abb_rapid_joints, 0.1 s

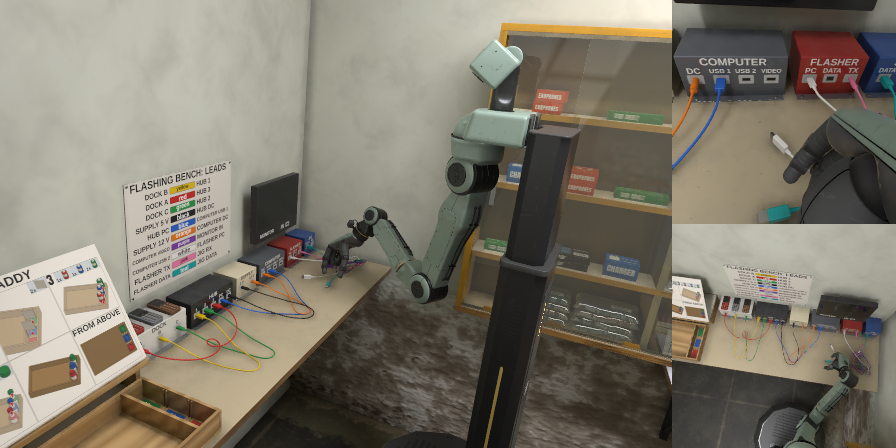R joints 27 9 112 24 -95 11, 563 -100 65, -3 47 -88, 92 -32 -20, 48, tips 20 9 149, 19 101 150, 8 52 89, -13 49 80. Torso joints 604. Base. Camera -286 1391 817, 47 -83 -31, -85 -51 7
MoveAbsJ [26.7,8.8,111.8,23.9,-94.8,11.3], vmax, fine, tool0;
g_MoveTo 48.1;
Set_thumb [19.8,9.2,148.9];
Set_index [18.9,100.6,150.1];
Set_middle [8.3,52.3,89.4];
Set_ring [-13.2,48.6,80.0];
Set_torso [603.6];
Set_base [0.0,0.0,0.0];

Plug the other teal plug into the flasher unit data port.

MoveAbsJ [26.7,9.1,111.9,24.0,-95.2,11.4], vmax, fine, tool0;
g_MoveTo 48.5;
Set_thumb [20.0,8.7,148.5];
Set_index [19.4,102.2,150.1];
Set_middle [8.3,52.3,89.5];
Set_ring [-13.5,47.9,80.1];
Set_base [0.2,0.0,0.0];
